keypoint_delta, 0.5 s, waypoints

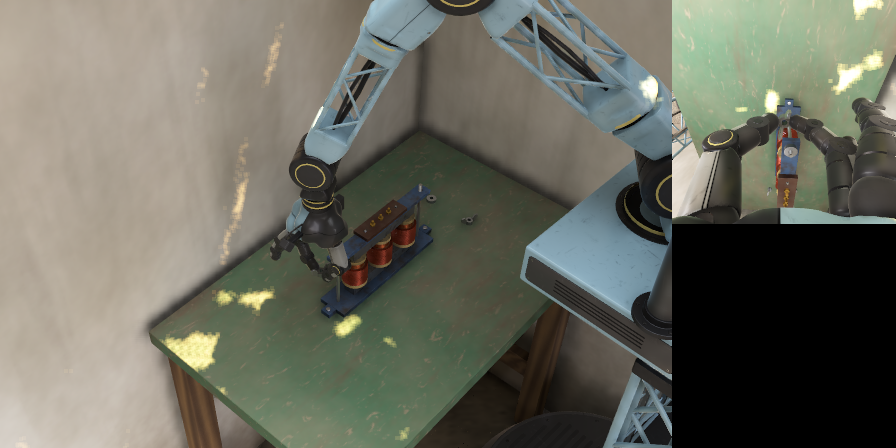R -41 1287 1188, 1 100 0, -74 1 68, 12, tips 0 -19 175, 30 97 175, 0 17 177, -30 99 175. Camera 2269, -1 70 71, 100 1 0

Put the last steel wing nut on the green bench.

R489596442489500509507500493t500506498i500499501m500491497r500499500
